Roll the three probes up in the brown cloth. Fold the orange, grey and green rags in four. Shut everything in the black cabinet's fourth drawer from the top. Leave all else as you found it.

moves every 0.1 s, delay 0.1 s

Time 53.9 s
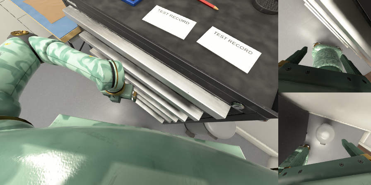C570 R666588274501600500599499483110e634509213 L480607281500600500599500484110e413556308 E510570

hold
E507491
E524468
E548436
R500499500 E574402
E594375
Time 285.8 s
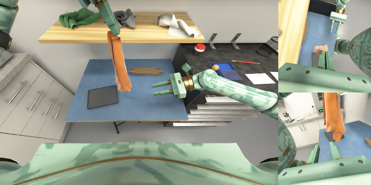C558 R518590310405531499499500600034e624564264 L483534325531595500500500400002e411523303 E500558

L500500500
hold
hold
hold
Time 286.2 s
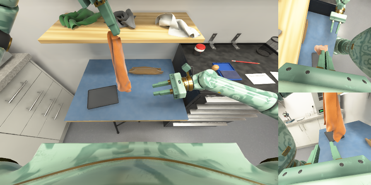C558 R517590310405531499499500600034e624564264 L483534325531595500500500400002e411523303 E500558

R499500499
hold
hold
hold
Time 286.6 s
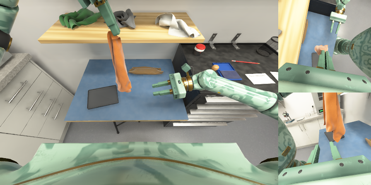C558 R517590310405531499499500600034e624564264 L483534325531595500500500400002e411523303 E500558

hold
hold
hold
hold
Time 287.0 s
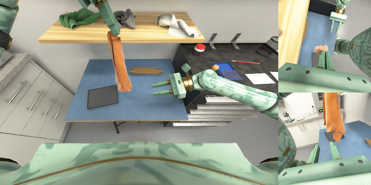C558 R517590309405531499499500600034e624564264 L483534325531595500500500400002e411523303 E500558

hold
hold
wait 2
R497499501500500501500
R493499503500500502505
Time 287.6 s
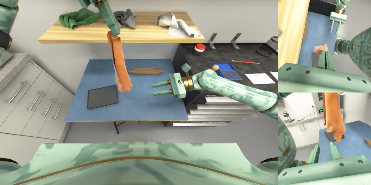C558 R517590309405531499499500600034e624564264 L483534325531595500500500400002e411523303 E500558

R489500506
R487500508500501502504
R485500508500501502500
R485500507500500502504
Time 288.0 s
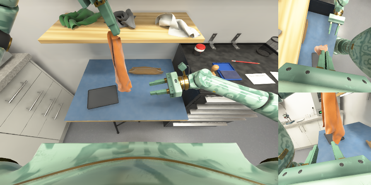C558 R513590312404529499499500600043e621567267 L483534325531595500500500400002e411523303 E500558

R485500508500500503500
R485500508500501503504
R485500508500501502500
R485499508500500502505
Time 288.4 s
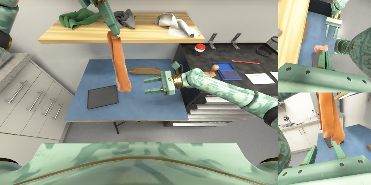C558 R507591315403525500500500600051e616571271 L483534325531595500500500400002e411523303 E500558

R485499508500500502500
R486500508500500502500e489504509
R489500506500501502500e491503507
R492500504e493503504
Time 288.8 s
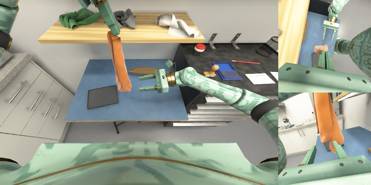C558 R500591319402522500500500600056e611574275 L483534325531595500500500400002e411523303 E500558

R496500502e496502502
R498499500500500501503e499500501
hold
hold
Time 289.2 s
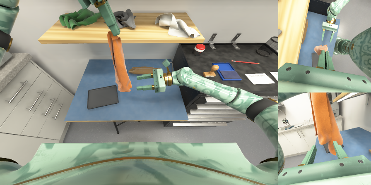C558 R498591320402520500500501600058e609575276 L483534325531595500500500400002e411523303 E500558

hold
hold
R501500500500499499500 L499500498498499500500
R502500500500498499497 L498500497496497499500
R502500499501497500500 L497501497495495498500
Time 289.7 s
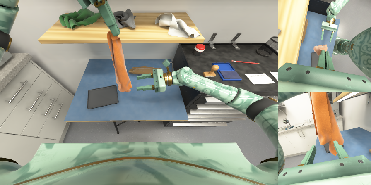C558 R498591321402521499499501600059e609574277 L483534324531595498501498400002e411523303 E500558

R503500499501497500500 L497502496493493497500
R503500499500497499500 L497502495492493497500
R503500500500496499496 L497501496492493497500
R503501499500496500500 L496501496492492497500
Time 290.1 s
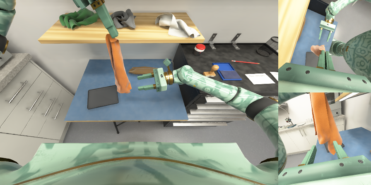C558 R500591320402521495495500600052e609574277 L482535323535593492511488401002e408524302 E500558

R503501499500496500500 L496501496491492496500
R503501499500496499500 L497501495491493496500
R503500499500496499500 L497501496492493497500
R504500499501496499500 L497501496492492497500
